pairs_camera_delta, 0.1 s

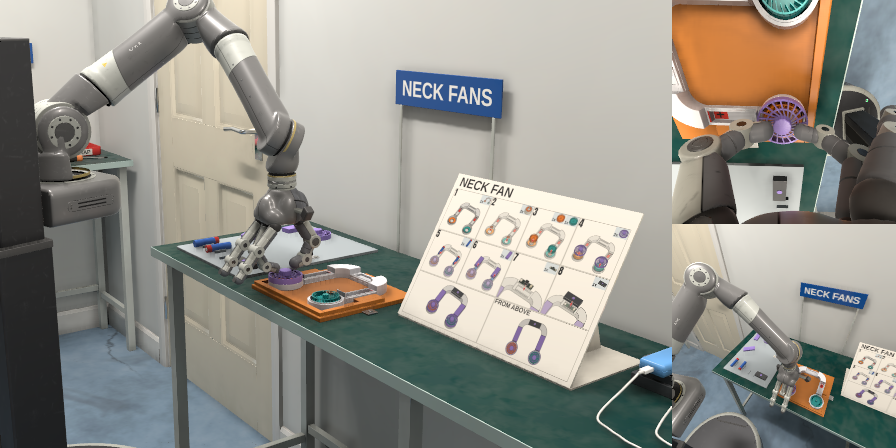R -108 95 1825, 1 97 25, -84 15 -53, 24, tips 0 -25 158, 30 122 159, 0 22 160, -30 124 158. Camera 1378, 1 -97 -24

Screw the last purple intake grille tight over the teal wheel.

grip=-1 thumb thumb_x=+0 thumb_y=+1 thumb_z=+0 index index_x=+0 index_y=+2 index_z=-2 middle middle_x=+0 middle_y=+0 middle_z=+0 ring ring_x=+0 ring_y=+0 ring_z=+0
